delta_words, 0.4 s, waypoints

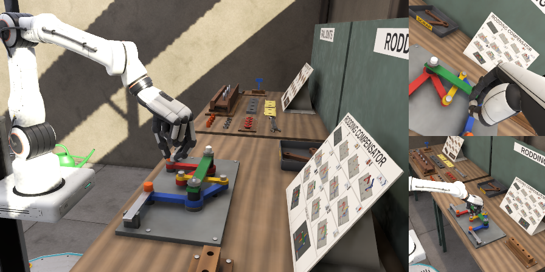R -82 340 886, -1 100 1, 98 1 -19, 10, tips 21 50 176, 34 80 178, 9 82 178, -15 60 80, -31 59 72. Base. Camera 1341, 1 31 95, 100 -2 0

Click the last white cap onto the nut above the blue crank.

R right 56 down 13 near 62 tipright 1 close 10t501511497i499494498m500495498r500501500l501500500 B500500500
